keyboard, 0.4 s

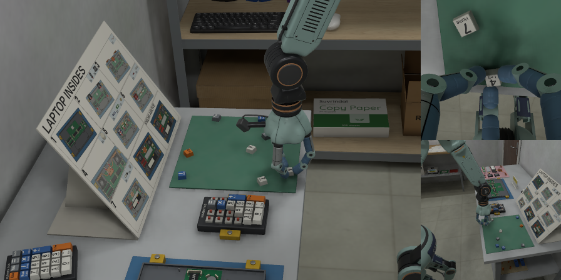R 88 936 1163, 0 100 0, 56 0 83, 16, tips 0 -15 147, 15 9 146, -14 7 146. Base. Camera 960, -5 59 81, 100 8 0

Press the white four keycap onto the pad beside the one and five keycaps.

> r8 x15
